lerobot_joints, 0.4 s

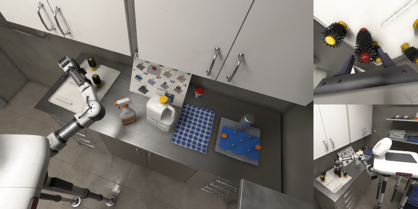R joints 59 102 -84 97 86 -95 90, 789 -132 147, 18 -23 -96, 78 62 0, 70. Torso joints 678. Base. Camera -10 -568 1124, 53 -4 -85, -2 -100 3
{"j1.pos": 58.8, "j2.pos": 101.9, "j3.pos": -84.0, "j4.pos": 97.4, "j5.pos": 85.6, "j6.pos": -94.7, "j7.pos": 90.0, "grip.pos": 64, "t1.pos": 678.2, "forward.pos": 0.0, "left.pos": 0.0, "turn_left.pos": 0.0}

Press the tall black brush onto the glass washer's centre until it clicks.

{"j1.pos": 59.1, "j2.pos": 101.1, "j3.pos": -85.9, "j4.pos": 98.3, "j5.pos": 84.6, "j6.pos": -92.9, "j7.pos": 90.7, "grip.pos": 64, "t1.pos": 677.8, "forward.pos": 0.0, "left.pos": -0.2, "turn_left.pos": 0.0}
